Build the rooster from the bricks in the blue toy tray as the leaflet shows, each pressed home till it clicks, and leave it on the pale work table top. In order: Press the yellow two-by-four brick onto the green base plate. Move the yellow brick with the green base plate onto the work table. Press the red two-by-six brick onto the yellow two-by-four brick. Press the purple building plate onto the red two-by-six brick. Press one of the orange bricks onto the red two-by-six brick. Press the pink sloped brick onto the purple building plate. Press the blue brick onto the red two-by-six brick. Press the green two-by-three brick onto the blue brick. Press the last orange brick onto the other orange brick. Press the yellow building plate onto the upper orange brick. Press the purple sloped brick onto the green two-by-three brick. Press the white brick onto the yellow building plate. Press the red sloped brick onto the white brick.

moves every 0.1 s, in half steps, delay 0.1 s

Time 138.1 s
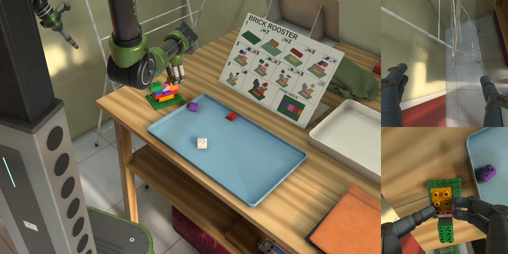C541 R488713566498600503550504413030t500475628i512523630m488523630e464640471 L381687605515574565557547433126t500575645i512426647m488426647e358639494

R500472500t500493501i500508500
R500472500
hold
hold
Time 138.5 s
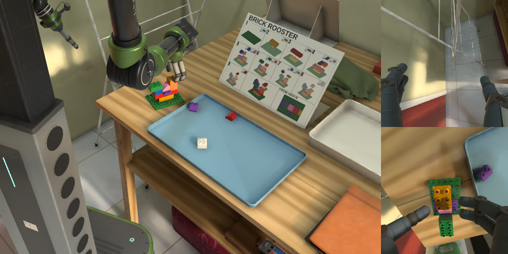C541 R488709566498600503550504413045t500469629i512530630m488531630e464640470 L381687605515574565557547433126t500575645i512426647m488426647e358639494

hold
R500498498
hold
Rt500499501i500501501m500500501
Rt500494506i500506506m500505506
Rt500480514i500519514m500518514
Rt500466516i500533516m500533516
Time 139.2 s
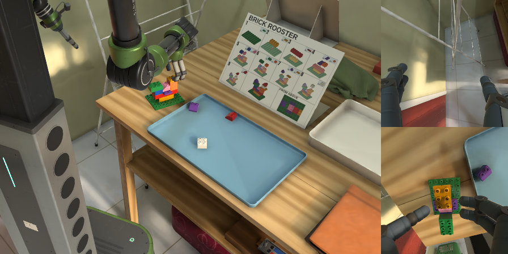C541 R488709566498600503550504413052t500465633i512534634m488534634e464640470 L381687605515574565557547433126t500575645i512426647m488426647e358639494

Rt500467511i500536510m500536510
Ri500524503
Rt500489499i500512499m500512499
Rt500494499
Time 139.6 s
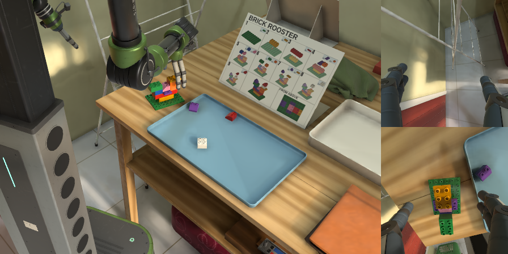C541 R488709566498600503550504413126t500429647i512572647m488572647e464640470 L381687605515574565557547433126t500575645i512426647m488426647e358639494

Ri500501500m500501500
R500496498t500503500i500495500m500496500
R500486498500498500500t500512500i500488500m500488500
R500476498502494500500i500488500m500488500
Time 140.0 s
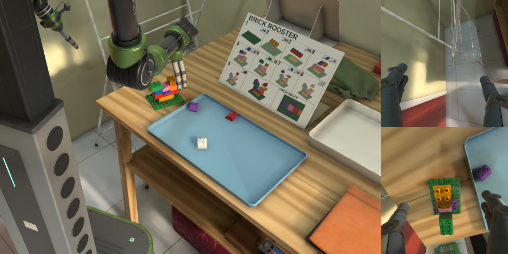C541 R488709566498600503550504413126t500427646i512571647m488572647e464640470 L381687605515574565557547433126t500575645i512426647m488426647e358639494

R501472496504484499500t500510500i500489500m500489500
R505476495507472496500t500510500i500489500m500489500
R510482490509456494500t500511500i500489500m500489500
R514484487511444492500t500510500i500489500m500489500
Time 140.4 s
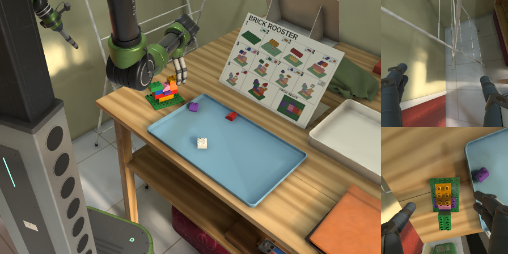C541 R488705565498600506558505419098t500442646i512556647m488556647e464640470 L381687605515574565557547433126t500575645i512426647m488426647e358639494

R519490484512434489500t500510500i500489500m500489500
R523494481514426487500t500511500i500488500m500489500
R524502479513422485500t500511500i500488500m500489500
R526504478513422483500t500511500i500488500m500488500
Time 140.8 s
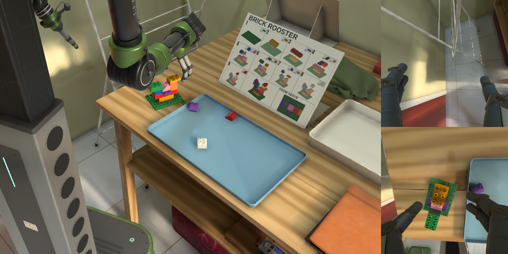C541 R492703563502599513584505447072t500454646i512543647m488543647e465640471 L381687605515574565557547433126t500575645i512426647m488426647e358639494

R524506479511422482500t500510500i500495500m500495500
R525508481508420480500t500505500i500495500m500495500
R525510481506420478500t500501500i500499500m500499500
R523510481503420477500t500506498i500493499m500493499
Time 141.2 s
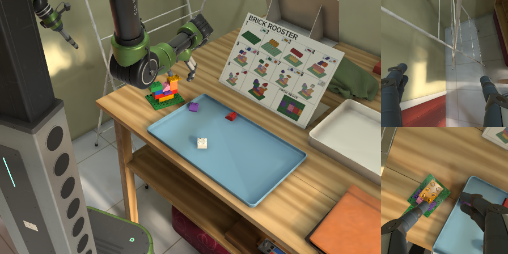C541 R496705560505598521599497489054t500464646i512535647m488536647e467640473 L381687605515574565557547433126t500575645i512426647m488426647e358639494

R523510481503422475500t500502500i500499500m500498500
R521510481501422475500t500506499i500496499m500496499
R521510483499422474500t500499500i500502500m500501500
R521510483497422474500
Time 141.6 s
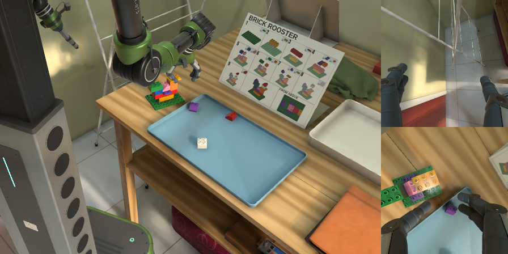C541 R500707557508596525593483533046t500468645i512531646m488532646e468639476 L381687605515574565557547433126t500575645i512426647m488426647e358639494

R521510483495422475500
R521510483493422475500
R521510483489422476500
R519510484487422476500
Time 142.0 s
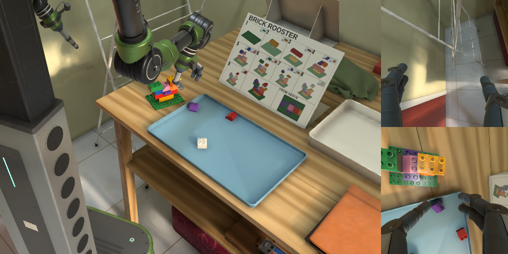C541 R504709555510596527566473570049t500466645i512533646m488533646e468639477 L381687605515574565557547433126t500575645i512426647m488426647e358639494

R519512484487422478500
R519512484485422478500
R521512483484422481500
R519512484482422481500
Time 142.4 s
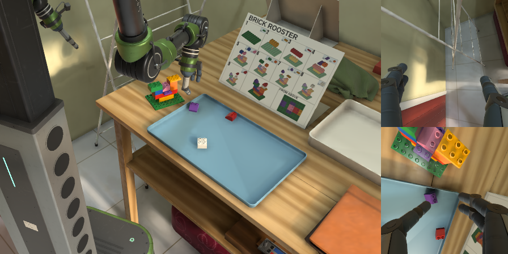C541 R507711552511596525525473593049t500466645i512533646m488533646e468639478 L381687605515574565557547433126t500575645i512426647m488426647e358639494

R519512484482422483500
R520512486481420486500
R520512486481420488500
R520512486480420490500
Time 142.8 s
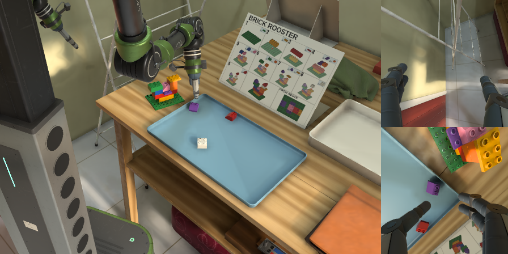C541 R511713550510598519479483596049t500466645i512533646m488533646e468639478 L381687605515574565557547433126t500575645i512426647m488426647e358639494

R518512486480420492500
R516510487480420494500
R516510489481420498500
R516512487482422500500
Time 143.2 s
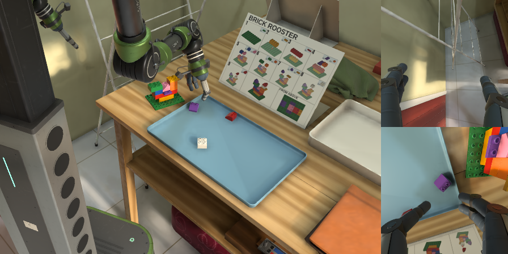C541 R514715548506599512438494578049t500466645i512533646m488533646e467639477 L381687605515574565557547433126t500575645i512426647m488426647e358639494

R516512489482424502500
R514512489484428501500
R511510492486438503500
R509510492490450502500
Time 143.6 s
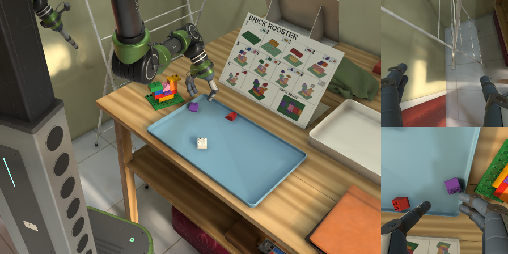C541 R516717546502600504411500545049t500466645i512533646m488533646e466639475 L381687605515574565557547433126t500575645i512426647m488426647e358639494

R507512494494466501500
R505514495496480501500
hold
hold
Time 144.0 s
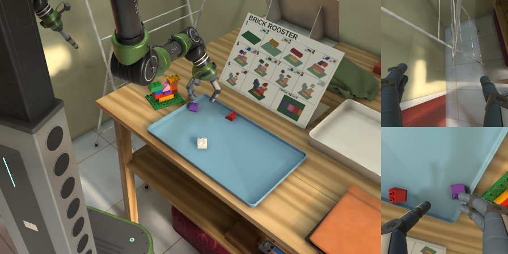C541 R517719546500600500404500527049t500466645i512533646m488533646e466639475 L381687605515574565557547433126t500575645i512426647m488426647e358639494

R500500498
hold
hold
R500514498
R497528496502502502500
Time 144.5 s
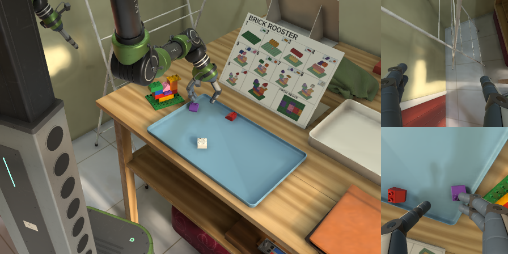C541 R517720545500600500404500526049t500466645i512533646m488533646e466639475 L381687605515574565557547433126t500575645i512426647m488426647e358639494

R497534496
R500528498
R500518498
R502510498
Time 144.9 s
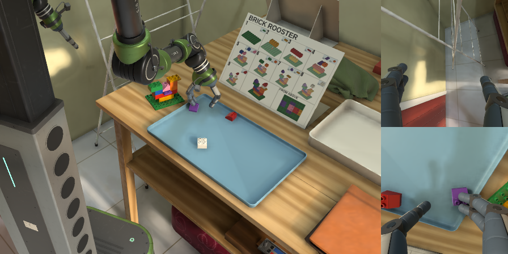C541 R517725545500600500404499527049t500466645i512533646m488533646e467639476 L381687605515574565557547433126t500575645i512426647m488426647e358639494

R506504489
R512502481
R517502474
R521502471498500498500
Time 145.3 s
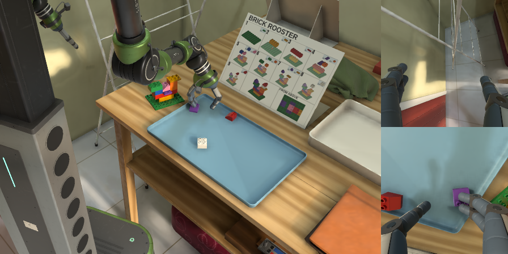C541 R519726543499600501404499527050t500466645i512533646m488534646e467639475 L381687605515574565557547433126t500575645i512426647m488426647e358639494

R521502471
R521500471
R514498479
R507494486
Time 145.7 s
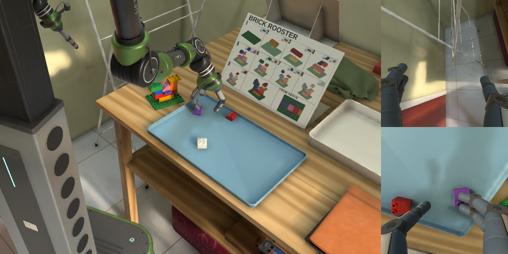C541 R522726539500600500404500527050t500466645i512533646m488534646e466640473 L381687605515574565557547433126t500575645i512426647m488426647e358639494

R503488493m500498501
R499482496
R494476499m500499500
R484474503
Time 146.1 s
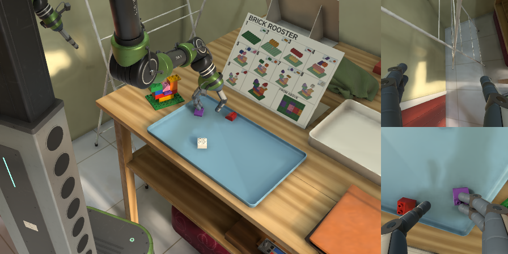C541 R522723539500600500404500527049t500466645i512533646m488532647e466640472 L381687605515574565557547433126t500575645i512426647m488426647e358639494

R471486508m500501499
R459498510m500501500
R459508510
R467510509
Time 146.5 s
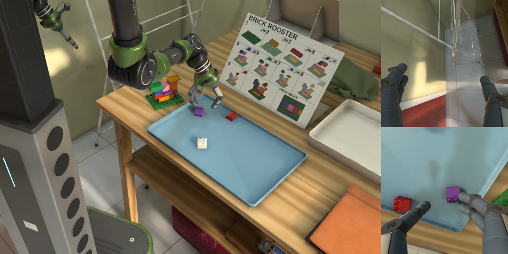C541 R517722540500600500404500527049t500466645i512533646m488533647e465640471 L381687605515574565557547433126t500575645i512426647m488426647e358639494

R480506504
R490502502
hold
hold
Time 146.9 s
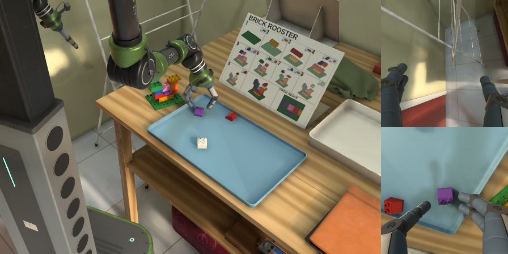C541 R514723541500600500404500527050t500466645i512533646m488533647e465640471 L381687605515574565557547433126t500575645i512426647m488426647e358639494

hold
R498518498
R496534499
R496542499
R498534498
R498520498
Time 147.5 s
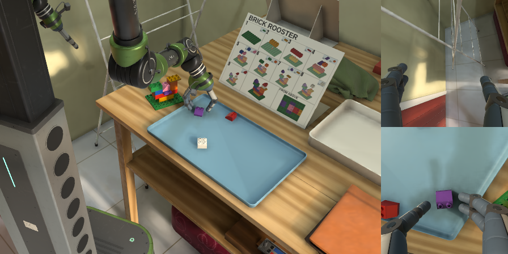C541 R514728541500600500404500527050t500466645i512533646m488533647e465640473 L381687605515574565557547433126t500575645i512426647m488426647e358639494

hold
hold
R500500498
hold
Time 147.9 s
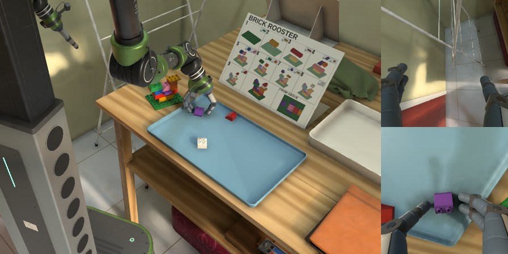C541 R514730541500600500404500527050t500466645i512533646m488533647e465640473 L381687605515574565557547433126t500575645i512426647m488426647e358639494

hold
Rt500508500i500492500m500491500
Rt500511500i500488500m500488500
Rt500511500i500488500m500488500
Rt500501500i500499500m500499500
Rt500507498i500495499m500494498
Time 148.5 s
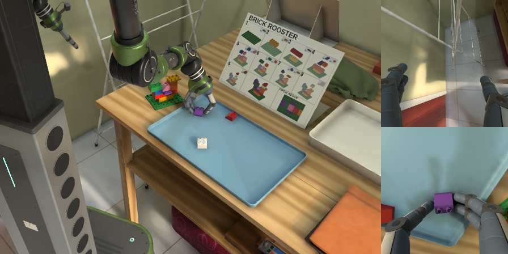C541 R514730541500600500404500527030t500476645i512523647m488523647e466640473 L381687605515574565557547433126t500575645i512426647m488426647e358639494

Rt500517494i500488496m500486496
Rt500528488i500478492m500478492
Ri500479492m500478492
Ri500478492m500478492
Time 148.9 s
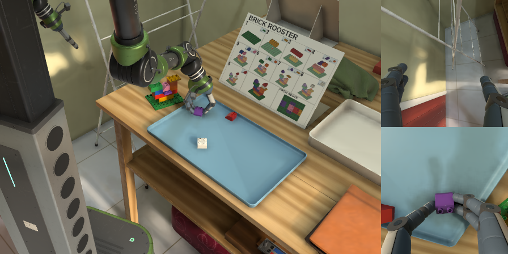C541 R514730541500600500404500527025t500479644i512522646m488522646e466640473 L381687605515574565557547433126t500575645i512426647m488426647e358639494

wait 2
R500496498
R500492498
R500486498
R498480498502500500500
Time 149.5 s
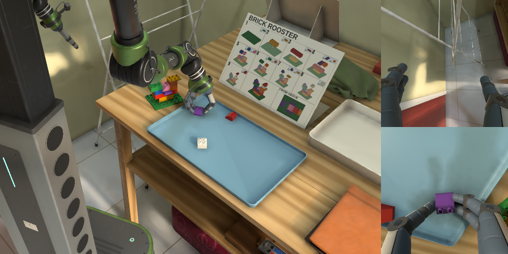C541 R514729541500600500404500527025t500479644i512522646m488522646e465640473 L381687605515574565557547433126t500575645i512426647m488426647e358639494

R496472499509500494500
R494468499518502488500
R486466501522518487500
R476466503523536491500
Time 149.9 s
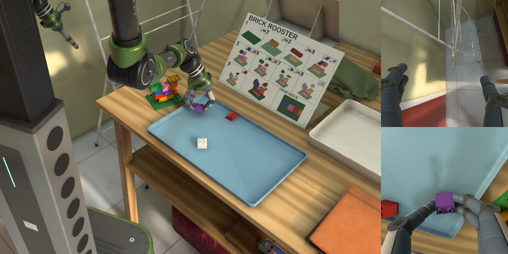C541 R513725541504600505404502528025t500479644i512522646m488522646e463640467 L381687605515574565557547433126t500575645i512426647m488426647e358639494

R469468506522556498500
R465470509521568502500
R465474509518576507500
R463476510517580511500
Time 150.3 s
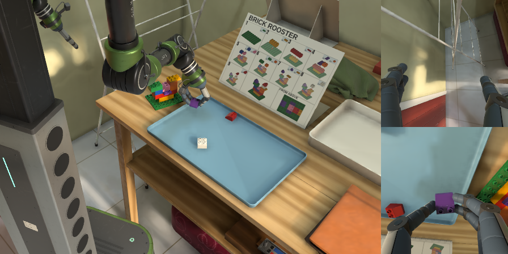C541 R509720543509598516417499556025t500479644i512522646m488522646e462640466 L381687605515574565557547433126t500575645i512426647m488426647e358639494

R463478510517582513500
R463480510515582515500
R465482509516580517500
R467482509514580520500
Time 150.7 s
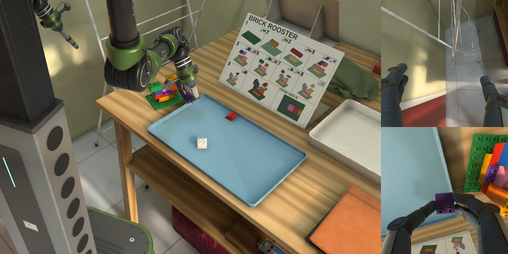C541 R503717545511597521452487587025t500479644i512522646m488522646e463640469 L381687605515574565557547433126t500575645i512426647m488426647e358639494

R467482509514580520500
R467484511512582520500
R469484508511582522500
R469486508511580522500
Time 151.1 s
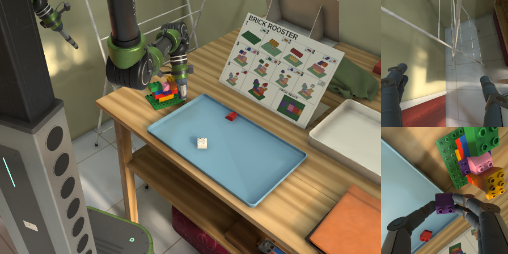C541 R497714547511597523498477597025t500479644i512522646m488522646e464640471 L381687605515574565557547433126t500575645i512426647m488426647e358639494

R471486506511580522500
R469486508511580522500
R471486506509580525500
R471486508507580525500
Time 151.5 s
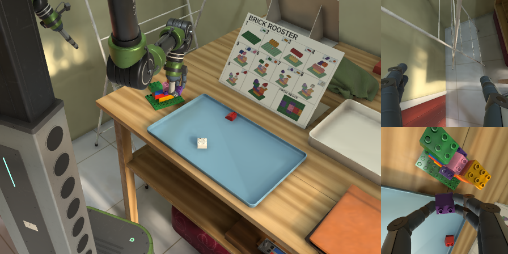C541 R492712548510596525544474586025t500479644i512522646m488522646e464640470 L381687605515574565557547433126t500575645i512426647m488426647e358639494

R469486508507580525500
R469486510507582525500m500477491
R469486508505582525500
R469488508503582526500
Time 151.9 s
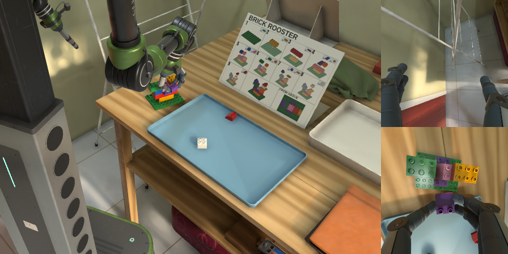C541 R487710550508597525581480555025t500479644i512522646m488522646e463640467 L381687605515574565557547433126t500575645i512426647m488426647e358639494

R469488508503580524500
R467488509503580524500
R467488509501580524500
R467488509499582523500
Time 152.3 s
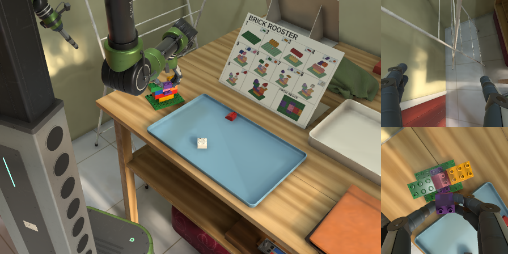C541 R482708552505597523599492513025t500479644i512522646m488522646e461640463 L381687605515574565557547433126t500575645i512426647m488426647e358639494

R467488509499582523500
R467490509496582521500
R467490509496582521500
R469492508494582520500
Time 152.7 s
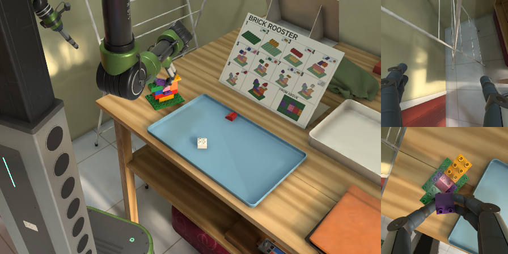C541 R477706554503598519594504466025t500479644i512522646m488522646e459640458 L381687605515574565557547433126t500575645i512426647m488426647e358639494

R469494508491582518500
R469498508491580516500
R473502510488574513500
R477508507486564509500
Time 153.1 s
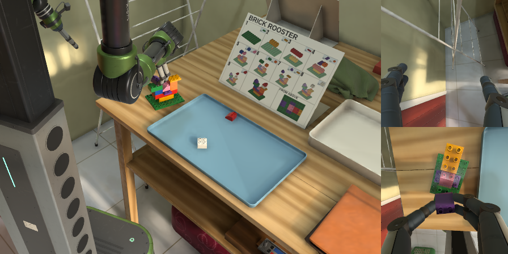C541 R472706556501599513568509428025t500479644i512522646m488522646e459639454 L381687605515574565557547433126t500575645i512426647m488426647e358639494

R485514505479544506500
R493516504476524505500
R496514503480508502500
R500506500
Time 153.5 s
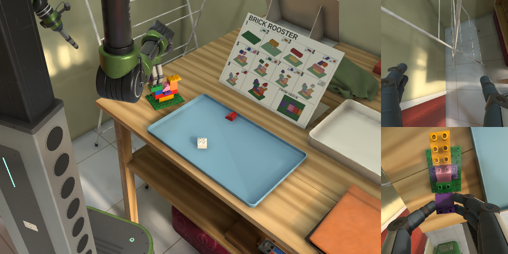C541 R469708556499600501549502413025t500479644i512522646m488522646e460640458 L381687605515574565557547433126t500575645i512426647m488426647e358639494

hold
hold
hold
Rt500524490i500478491
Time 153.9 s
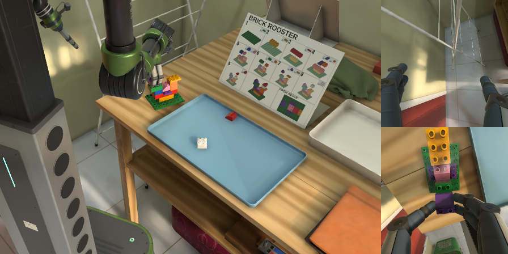C541 R469709556499600498549498413025t500479644i512522646m488522646e461640459 L381687605515574565557547433126t500575645i512426647m488426647e358639494

R500500498502500498500
R500502498501498496500
R500502498501498494500
R500502498501498496500
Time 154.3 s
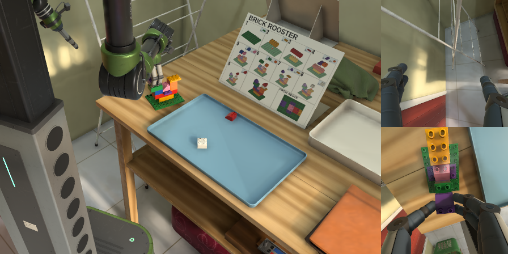C541 R469709556500600498549498413025t500479644i512522646m488521646e461640458 L381687605515574565557547433126t500575645i512426647m488426647e358639494

R500504498
R500506498
R500506498
hold
